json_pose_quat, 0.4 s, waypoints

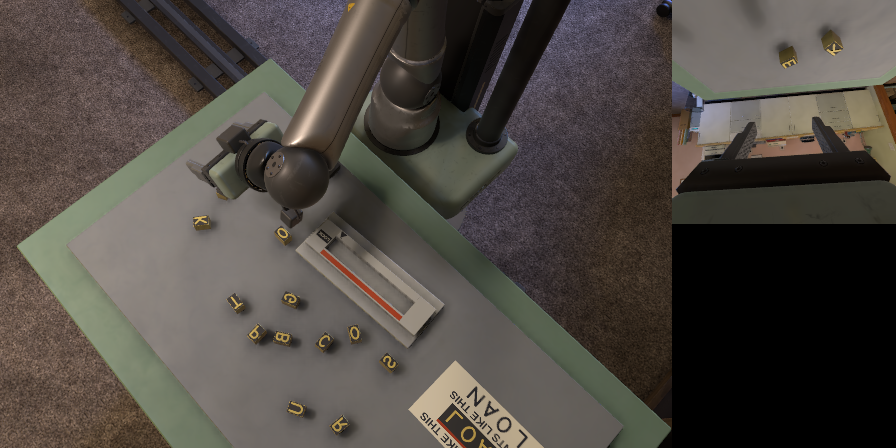R 442 -41 993, 7 -78 -62, 100 6 3, 80. Base. Camera 602 386 1747, -25 -27 -93, -73 69 0
{"arm": {"position": [0.442, -0.041, 0.993], "rotation": [0.326, 0.624, 0.649, -0.287], "gripper": 0.080}, "base": [0.000, 0.000, 0.000]}

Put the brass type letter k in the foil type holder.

{"arm": {"position": [0.452, -0.037, 0.987], "rotation": [0.396, 0.669, 0.621, -0.094], "gripper": 0.029}}
